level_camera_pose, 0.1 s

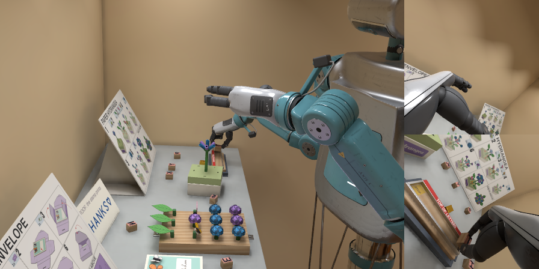R 94 637 1733, -13 91 38, -99 -14 0, 11, tips 15 28 124, 15 63 125, 6 45 63. L 85 207 862, -10 13 99, 99 -1 10, 96, tips 15 12 123, 21 -106 124, 4 -106 125. Base. Camera 705, 1 32 95, 100 -4 0
R524659683487591538401486500011t500500500i500500500m500500500 L521552465490513599599499510096t500500500i500500500m500500500 B500500500

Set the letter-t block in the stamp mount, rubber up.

R524660683487591538401486500000t501515496i502486496
